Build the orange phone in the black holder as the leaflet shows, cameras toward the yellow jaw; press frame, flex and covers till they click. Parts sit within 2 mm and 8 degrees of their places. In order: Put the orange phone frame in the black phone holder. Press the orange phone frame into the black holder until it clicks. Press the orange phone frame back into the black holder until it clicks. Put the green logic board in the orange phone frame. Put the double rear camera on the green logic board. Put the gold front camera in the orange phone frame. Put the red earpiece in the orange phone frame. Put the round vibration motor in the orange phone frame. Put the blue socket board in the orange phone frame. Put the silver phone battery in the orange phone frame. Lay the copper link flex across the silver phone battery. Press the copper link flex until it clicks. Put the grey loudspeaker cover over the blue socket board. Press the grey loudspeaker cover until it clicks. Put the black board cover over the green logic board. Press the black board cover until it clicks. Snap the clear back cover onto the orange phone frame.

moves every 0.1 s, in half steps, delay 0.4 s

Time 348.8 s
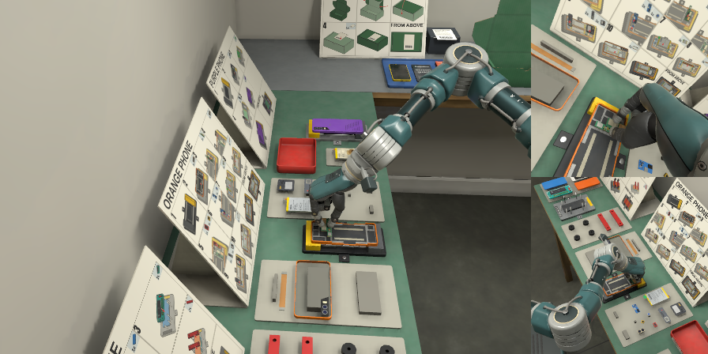C537 R536700468500600494401501515001t514534625i516555626m506545563r490542556l478542551e618632522

R557512566502502499500
R540522544
R521534520
R509538507
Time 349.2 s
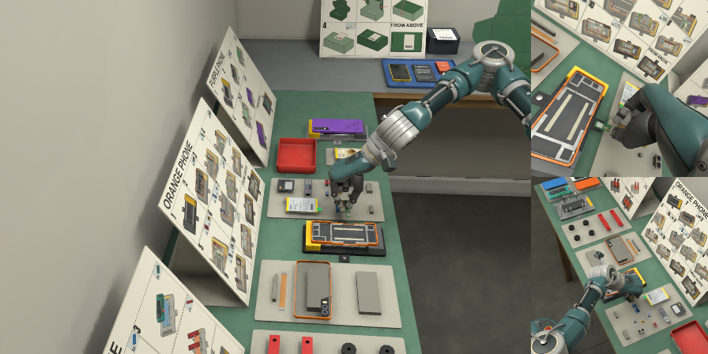C537 R549699485499600494401500516001t514534625i516555626m506545563r490542556l478542551e637634531

R502530499
R499518498
R501508497
R501502497
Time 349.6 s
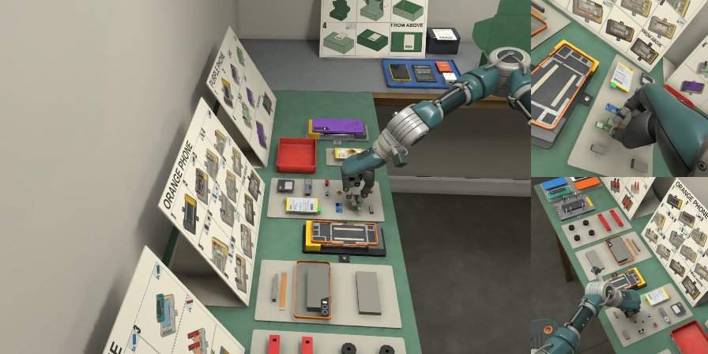C537 R556704493500600494401501516001t514534625i516555626m506545563r490542556l478542551e650640535

hold
hold
Rt502511496i502491496r500501500
Rt501504498i500499498m500501503r500500503l501499503
